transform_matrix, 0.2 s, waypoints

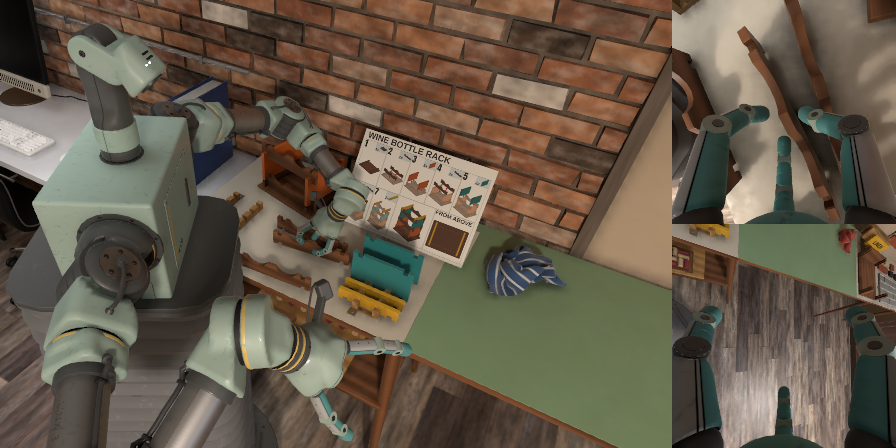R 408 -307 397, 61 26 -75, 56 -81 18, 142, tips 0 -82 147, 71 41 147, -71 41 147. L 355 355 46, -42 18 -89, 39 92 0, 39, tips 0 27 146, 24 -14 146, -24 -14 147. Base. Camera 323 -710 1020, 7 76 -64, 100 -4 6
right matrix: 0.556 0.564 0.610 0.408 0.530 -0.806 0.263 -0.307 0.640 0.178 -0.747 0.397; gripper: 0.142; thumb: 0.000 -0.082 0.147; index: 0.071 0.041 0.147; middle: -0.071 0.041 0.147
left matrix: -0.819 0.394 -0.418 0.355 0.351 0.919 0.180 0.355 0.455 0.000 -0.891 0.046; gripper: 0.039; thumb: 0.000 0.027 0.146; index: 0.024 -0.014 0.146; middle: -0.024 -0.014 0.147
base: 0.000 0.000 0.000

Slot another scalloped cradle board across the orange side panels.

right matrix: 0.555 0.564 0.611 0.408 0.530 -0.806 0.262 -0.307 0.641 0.178 -0.747 0.397
left matrix: -0.820 0.394 -0.416 0.354 0.351 0.919 0.180 0.355 0.453 0.001 -0.892 0.037
